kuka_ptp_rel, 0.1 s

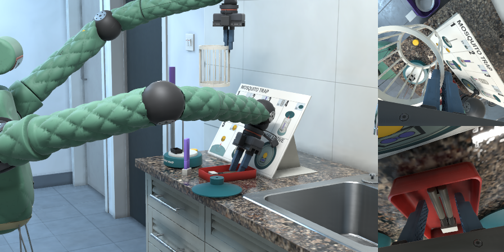R joints 114 36 -119 81 -56 101 -150, 825 -274 23, -44 -6 -90, 14 -99 0, 42. L joints 133 8 -120 49 -45 102 85, 906 32 412, 0 0 -100, 77 -63 0, 5. Torso joints 499. Base. Camera 127 -2059 524, 28 94 -18, 96 -29 0

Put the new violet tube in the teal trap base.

R: PTP_REL {A1 0.25, A2 0.01, A3 0.16, A4 -0.12, A5 0.13, A6 0.40, A7 0.00}
L: GRIP(0.0)
